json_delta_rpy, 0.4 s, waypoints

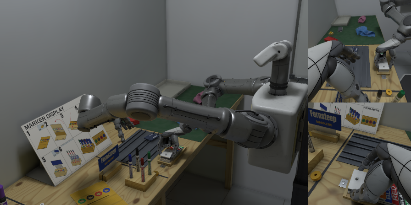R 519 68 44, 2 42 -91, 100 -5 0, 31, tips 13 17 134, 17 79 135, 7 49 67, -11 46 60. L 622 221 209, -47 -17 -87, -35 94 0, 104, tips 9 10 133, 25 -112 135, 7 -113 135, -11 -113 131. Base. Camera -184 1319 916, 48 -79 -39, -86 -51 -3

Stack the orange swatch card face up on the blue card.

{"right": {"position": {"x": -0.1, "y": -0.8, "z": -3.5}, "rotation": {"roll": 0.4, "pitch": 0.3, "yaw": 0.0}, "grip": 0.16, "thumb": {"thumb_x": 0.0, "thumb_y": 27.0, "thumb_z": -6.0}, "index": {"index_x": 2.9, "index_y": -23.1, "index_z": -6.4}, "middle": {"middle_x": 0.0, "middle_y": -0.3, "middle_z": 0.3}, "ring": {"ring_x": 0.0, "ring_y": -0.6, "ring_z": 0.2}}, "left": {"position": {"x": 0.1, "y": 0.0, "z": -0.1}, "rotation": {"roll": 0.1, "pitch": 0.0, "yaw": 0.0}, "thumb": {"thumb_x": 0.0, "thumb_y": -0.1, "thumb_z": 0.0}, "index": {"index_x": 0.0, "index_y": -0.1, "index_z": 0.0}, "middle": {"middle_x": 0.0, "middle_y": 0.1, "middle_z": 0.0}}, "base": {"forward": -0.2, "left": -0.7, "turn_left": 0.0}}
